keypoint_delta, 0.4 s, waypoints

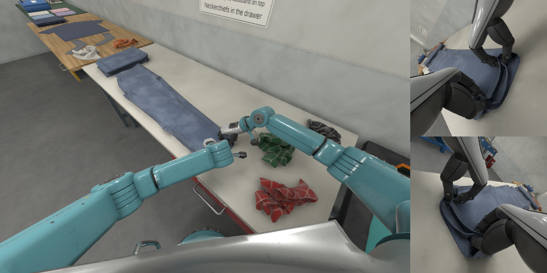R 102 552 396, -1 100 0, -93 -1 37, 1, tips 16 42 121, 20 58 124, 4 58 123. L 26 552 321, 0 100 0, 31 0 -95, 0, tips 17 -43 121, 21 -56 124, 4 -59 123. Base. Head -8 52. Camera 1389, 0 79 62, 100 0 0

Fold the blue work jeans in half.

R502505501498499500506499497t503520491i500482494m500493498 L500504500500500498500500498t501481491i499517493m500506498 B500500500
